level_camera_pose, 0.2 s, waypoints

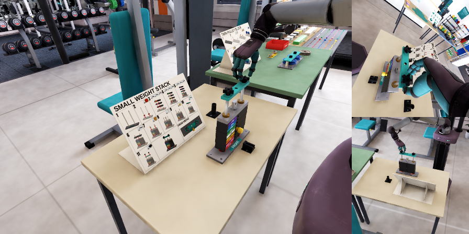R 260 322 761, 0 100 0, -87 0 -49, 42, tips 15 18 125, 24 75 125, 6 76 126, -10 40 66, -21 39 60. Base. Camera 640, -3 56 83, 100 5 0
R565581440500600500413500451042t500500500i500500500m500500500r500500500l500500500 B500500500

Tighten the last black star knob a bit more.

R565583440500600500412500452042i500500499
